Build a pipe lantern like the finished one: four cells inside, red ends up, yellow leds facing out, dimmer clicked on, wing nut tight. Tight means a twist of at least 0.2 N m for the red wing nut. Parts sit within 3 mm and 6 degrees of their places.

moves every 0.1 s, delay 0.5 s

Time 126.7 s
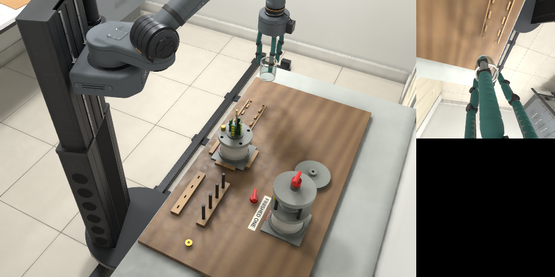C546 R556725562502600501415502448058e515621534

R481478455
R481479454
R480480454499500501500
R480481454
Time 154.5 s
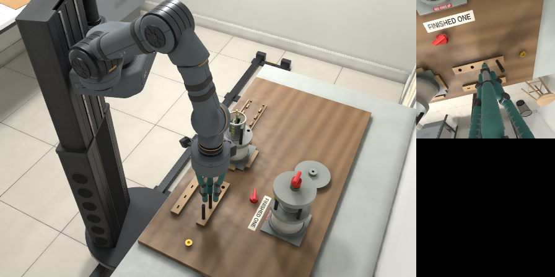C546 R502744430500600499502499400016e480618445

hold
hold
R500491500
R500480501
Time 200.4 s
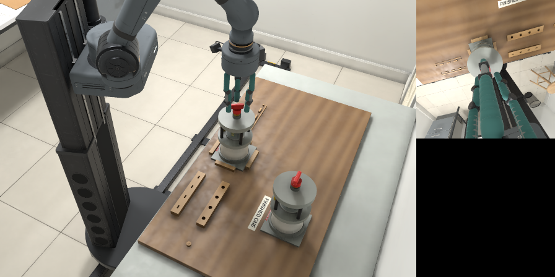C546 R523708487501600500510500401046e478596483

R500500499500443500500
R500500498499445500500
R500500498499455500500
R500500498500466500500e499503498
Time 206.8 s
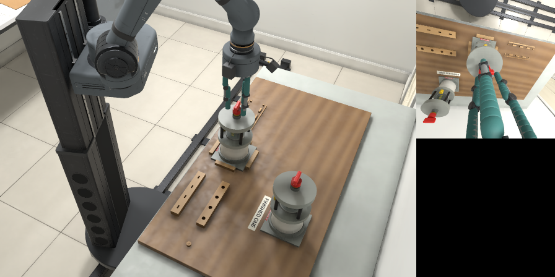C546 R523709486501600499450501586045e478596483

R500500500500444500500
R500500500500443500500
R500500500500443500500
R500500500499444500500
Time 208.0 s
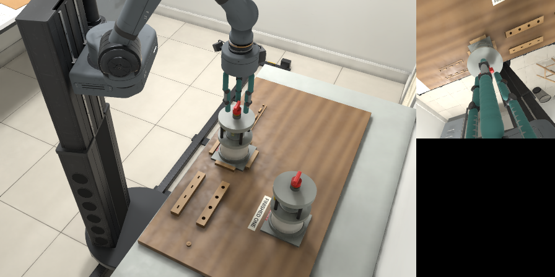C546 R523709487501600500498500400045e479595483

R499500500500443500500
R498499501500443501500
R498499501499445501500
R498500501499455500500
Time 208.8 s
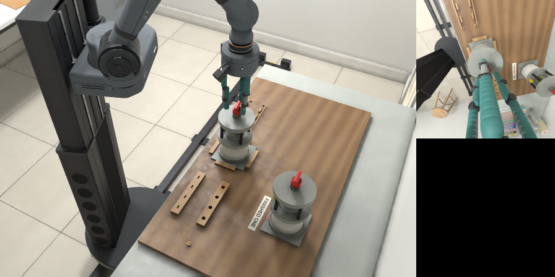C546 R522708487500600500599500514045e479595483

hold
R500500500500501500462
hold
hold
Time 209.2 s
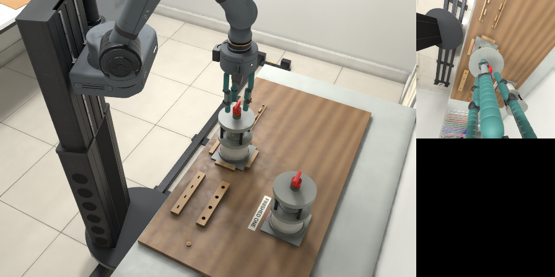C546 R522708487500600499579500561046e478595483

hold
hold
hold
hold
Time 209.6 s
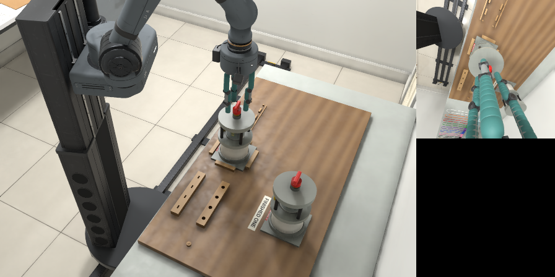C546 R522708487500600499579500561045e478595483

hold
R500500501500502500500
R500500501500513500500e498503499
R501500502500527500500
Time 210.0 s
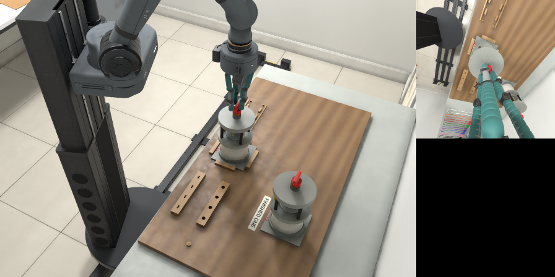C546 R522708487500600499579500561018e478595483

R501500502500541499500
R502500502501551499500
R502501502501555500500
R502501501501556499500
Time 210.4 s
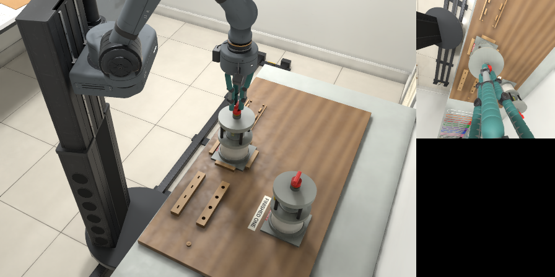C546 R522708487500600499580500560017e478595483

R503501501501556499500
R503501500501557499500
R502501500501557499500
R502501499500556499500e497502498
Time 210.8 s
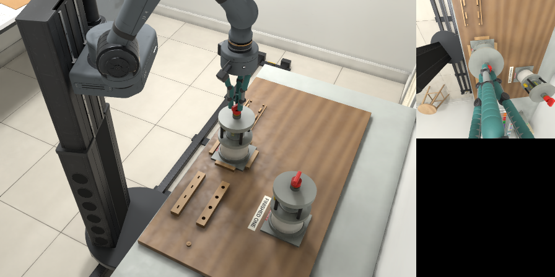C546 R522708487500600499600500506016e478596483

R502501499500556499500
R502501498500556498500
R501501498500556499500
R501501498500556499500
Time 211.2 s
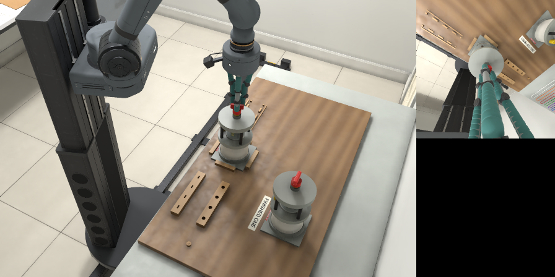C546 R523708488500600500570500428016e480596484

R500501498500557499500
R500501498500557499500
R499501498500556499500
R499501498500556499500
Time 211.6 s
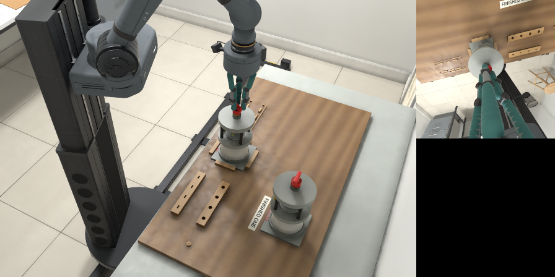C546 R524709487500600500491500400016e480596483

R498501499500556499500e496501499
R498502499500556499500
R498502500500556499500
R498502500500556500500
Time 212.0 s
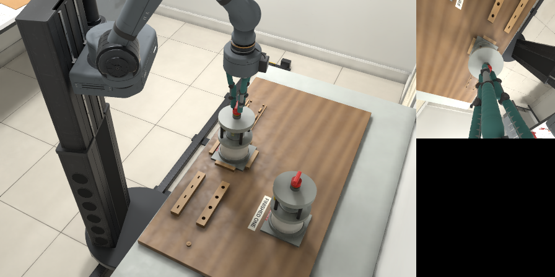C546 R524709486500600501418501442016e479596482

R498502501500556500500
R498502501500555500500
R498502501500546500500
R499502501500534500500
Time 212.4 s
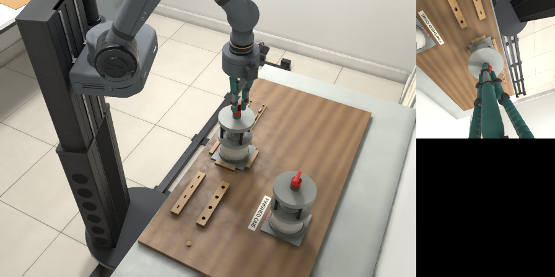C546 R523709486501600500403501524016e478596482

R499502501500518500500
R500502501500506500500
hold
hold
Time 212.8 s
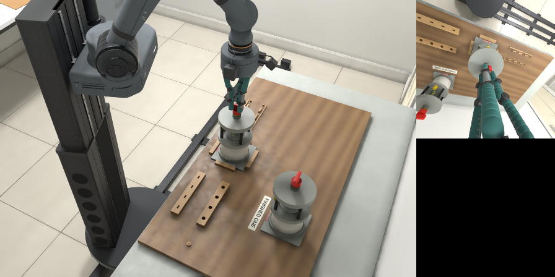C546 R522709486501600500454501589016e478595482

R500502500500499500529
hold
hold
hold
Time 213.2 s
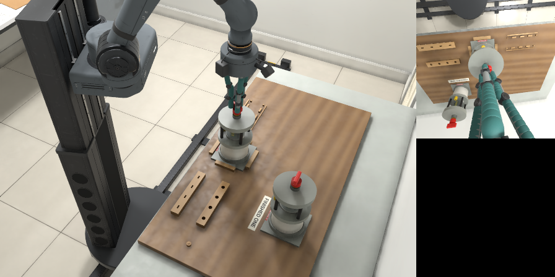C546 R522709486501600500485501599016e478595483

R499500500
hold
R500500500500498500500
R501500500500487500500e497502499
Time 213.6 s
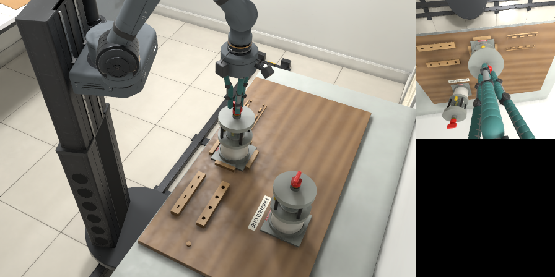C546 R522709486501600500485501599024e478595483

R501500501500473500500
R501499502500459500500
R502499501500449500500
R502500501500444500500
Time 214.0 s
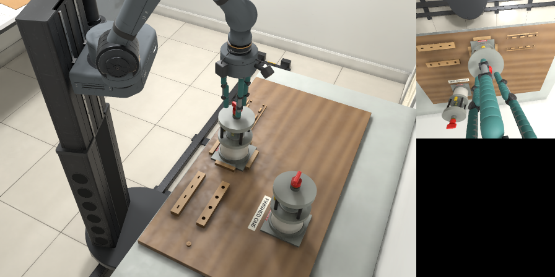C546 R522709486501600500484501599046e478595483

R502500501500443500500
R501500500499444500500
R500500500499444500500
R500500500500444500500
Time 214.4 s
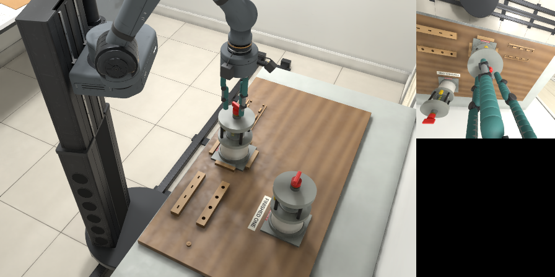C546 R522709486501600500448501586046e478596483

R500500500500444500500
R500500500500443500500
R500500500500443501500
R500500500500444501500
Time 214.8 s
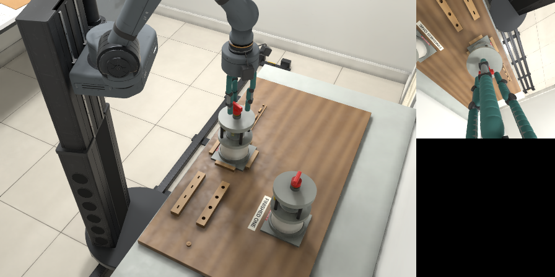C546 R523709487501600500401501517046e478596483

R500500500500444500500e499501499
R500500500500444500500
R499500500499444500500
R500500500499443500500
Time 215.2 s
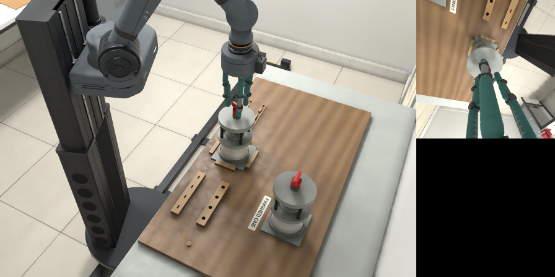C546 R523709487501600500423501436046e478595483

R500500500500443501500
R500500500500444501500
R500500500500444500500
R500500500500444500500
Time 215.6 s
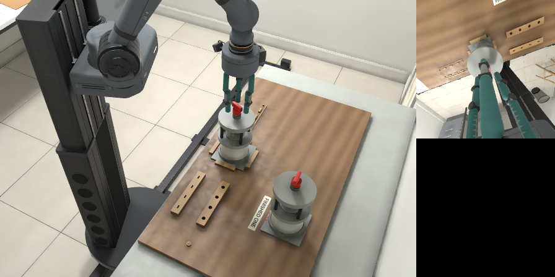C546 R523709487501600500499500400046e479596483

R501500500499444500500e499502500
R502500501499444500500
R501500501500445500500
R502500501500454500500
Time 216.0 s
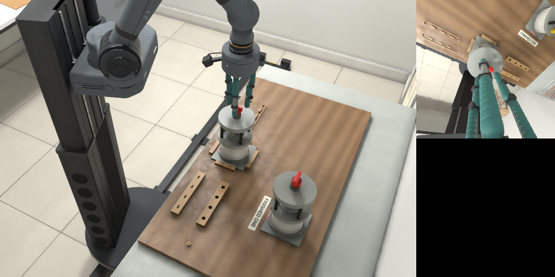C546 R523709487500600500576500435046e479595483

R502500501500466500500
R501500501500482500500
hold
R500500500500499500500
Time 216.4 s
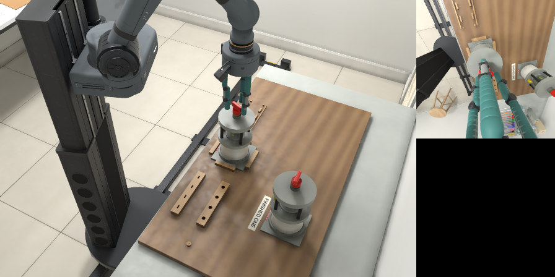C546 R523709487501600499599499515046e479596483

hold
hold
R500500500500501500462
hold
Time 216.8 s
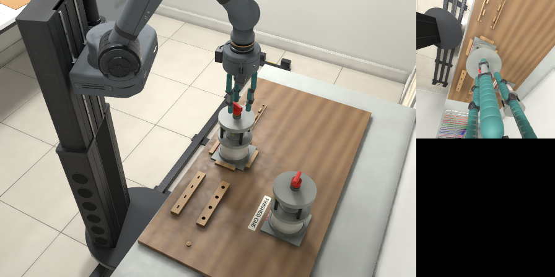C546 R524709487501600500578499562046e479596483

hold
hold
hold
hold
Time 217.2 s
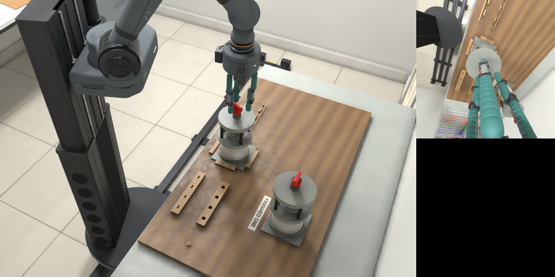C546 R524709487501600500578499563046e479596483

hold
hold
R500499500500502500500
R500499500500513500500
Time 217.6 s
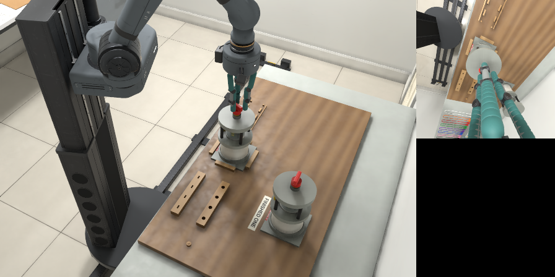C546 R524709487501600500578499563021e479596483

R501499499500527500500
R501499499500541500500
R501499498500551500500
R500499498500556500500e498502498
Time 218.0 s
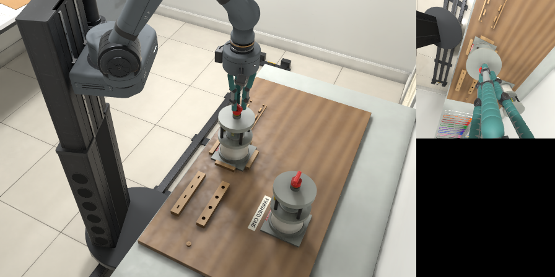C546 R524709487501600500578500563017e479596483

R500499498500556500500
R499499498500556500500
R499499498500557500500
R498499499500557499500
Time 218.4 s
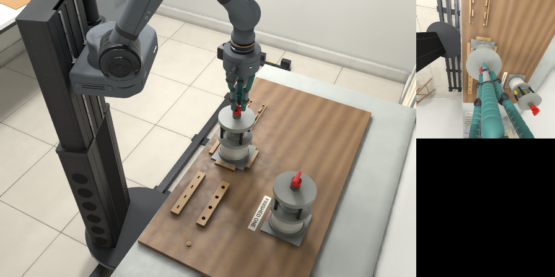C546 R524709487500600500596500529017e480596483

R498500499500556499500
R498500500501556500500
R498500500501557499500
R498500501500557499500e494501499
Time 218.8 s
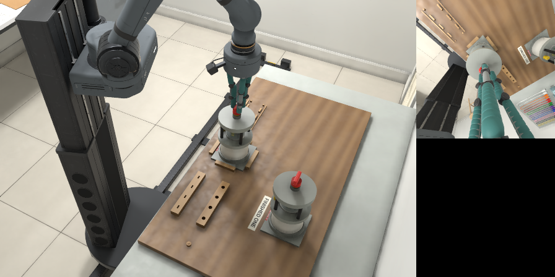C546 R524709486500600500584500447017e480596483

R498500501500556499500
R498500501500556499500
R498500502500557499500
R499500502500557499500
